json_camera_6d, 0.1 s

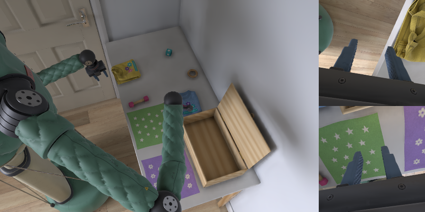R 64 82 1348, 1 51 86, 30 82 -49, 33. L -361 -183 1628, 20 42 88, 90 -43 1, 50. Base. Camera 2155, -1 -51 -86
{"right": {"position": [0.064, 0.082, 1.348], "rotation": [0.955, -0.258, 0.143, 0.295, 0.822, -0.487], "gripper": 0.033}, "left": {"position": [-0.361, -0.183, 1.628], "rotation": [-0.388, -0.794, 0.468, 0.900, -0.435, 0.008], "gripper": 0.050}, "base": [0.000, 0.000, 0.000]}

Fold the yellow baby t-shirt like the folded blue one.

{"right": {"position": [0.064, 0.083, 1.348], "rotation": [0.955, -0.258, 0.143, 0.295, 0.822, -0.487], "gripper": 0.033}, "left": {"position": [-0.352, -0.190, 1.622], "rotation": [-0.388, -0.793, 0.470, 0.903, -0.430, 0.020], "gripper": 0.035}, "base": [0.000, 0.000, 0.000]}
